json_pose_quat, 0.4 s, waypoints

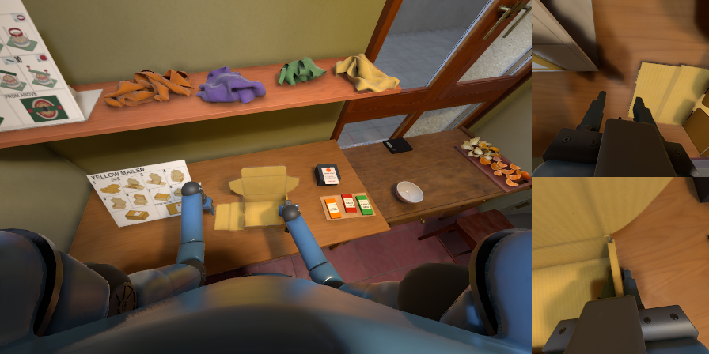R 502 -115 32, 54 -5 -84, 4 -100 9, 15. L 460 301 61, 0 0 -100, 3 -100 0, 50. Base. Head 0 56. Camera 101 1 913, 56 0 -83, 0 -100 0
{"right": {"position": [0.502, -0.115, 0.032], "rotation": [0.035, 0.959, 0.034, 0.280], "gripper": 0.015}, "left": {"position": [0.460, 0.301, 0.061], "rotation": [0.002, 1.000, 0.014, 0.000], "gripper": 0.050}, "base": [0.000, 0.000, 0.000], "head": [-0.001, 0.977]}

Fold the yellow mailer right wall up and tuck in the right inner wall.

{"right": {"position": [0.502, -0.117, 0.026], "rotation": [0.053, 0.956, 0.038, 0.285], "gripper": 0.010}, "left": {"position": [0.461, 0.220, 0.102], "rotation": [0.001, 1.000, 0.018, 0.000], "gripper": 0.037}, "head": [0.002, 0.977]}
